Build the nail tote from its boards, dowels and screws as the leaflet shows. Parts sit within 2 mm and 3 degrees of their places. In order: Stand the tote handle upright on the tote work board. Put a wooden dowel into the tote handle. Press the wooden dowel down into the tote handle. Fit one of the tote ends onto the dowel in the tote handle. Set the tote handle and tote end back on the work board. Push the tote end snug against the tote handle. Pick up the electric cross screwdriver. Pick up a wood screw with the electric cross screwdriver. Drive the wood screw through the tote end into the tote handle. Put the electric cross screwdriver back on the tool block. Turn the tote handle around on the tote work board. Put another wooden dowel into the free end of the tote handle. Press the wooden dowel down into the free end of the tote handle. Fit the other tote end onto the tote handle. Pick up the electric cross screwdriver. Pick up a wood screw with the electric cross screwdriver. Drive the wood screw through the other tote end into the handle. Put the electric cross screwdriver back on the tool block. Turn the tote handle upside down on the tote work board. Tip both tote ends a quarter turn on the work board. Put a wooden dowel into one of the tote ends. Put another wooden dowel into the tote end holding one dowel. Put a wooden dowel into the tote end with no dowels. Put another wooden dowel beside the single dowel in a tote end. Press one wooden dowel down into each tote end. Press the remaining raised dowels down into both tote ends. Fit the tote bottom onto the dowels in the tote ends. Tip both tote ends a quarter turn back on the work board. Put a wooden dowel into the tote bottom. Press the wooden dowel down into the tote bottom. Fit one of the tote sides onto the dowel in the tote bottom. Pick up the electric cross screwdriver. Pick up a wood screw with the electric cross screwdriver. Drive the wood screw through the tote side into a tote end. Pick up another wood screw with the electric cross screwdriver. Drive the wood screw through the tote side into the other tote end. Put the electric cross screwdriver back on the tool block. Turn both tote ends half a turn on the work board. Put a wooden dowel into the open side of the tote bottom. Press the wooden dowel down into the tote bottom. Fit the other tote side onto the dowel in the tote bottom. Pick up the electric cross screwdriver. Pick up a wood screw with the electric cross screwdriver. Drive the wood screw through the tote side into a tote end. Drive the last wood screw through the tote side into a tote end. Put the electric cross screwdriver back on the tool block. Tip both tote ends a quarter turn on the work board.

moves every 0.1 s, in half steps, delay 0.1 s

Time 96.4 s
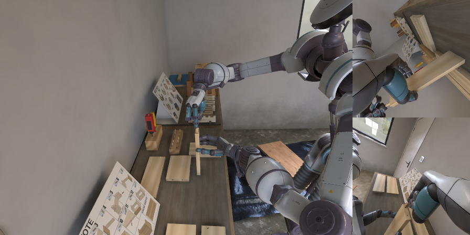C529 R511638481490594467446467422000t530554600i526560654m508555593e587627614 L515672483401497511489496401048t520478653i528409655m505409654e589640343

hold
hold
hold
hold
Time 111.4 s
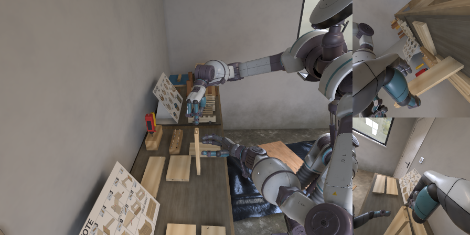C529 R512634482490594467446467422000t530554600i526559654m508555593e586626614 L523673482401497511489495401085t522495653i530389655m506389654e592641341

L555500493
L539500496
L522502498
hold
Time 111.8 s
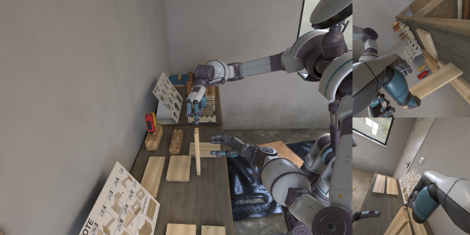C529 R512634482490594467446467422000t530554600i526559654m508555593e586626614 L533673481401497511489495401085t522495653i530389655m506389654e596642339

hold
L500498500
hold
hold
Lt500502500i499497500m500506499
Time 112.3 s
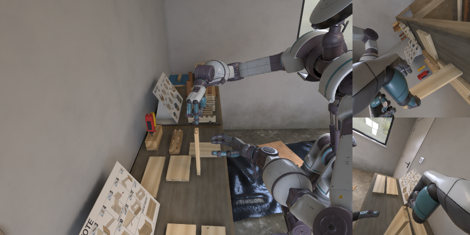C529 R512634482490594467446467422000t530554600i526559654m508555593e586626614 L534673480401497511489495401085t522495653i530389655m506389654e596642339

Lt500508500i497491500m500527489
Lt500514500i494485499m502551463
Lt500516499i493488499m503548446
Lt500511498i495490498m503527452
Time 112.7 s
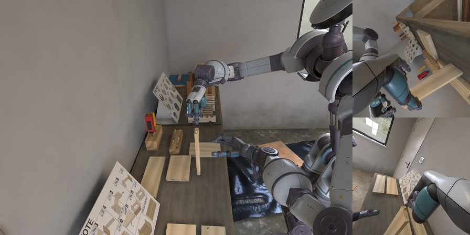C529 R512634482490594467446467422000t530554600i526559654m508555593e586626614 L534673480401497511489495401082t521506654i526377654m506430631e596642339

hold
Lm500501491
Lt500501500
Rt500501500i500501500
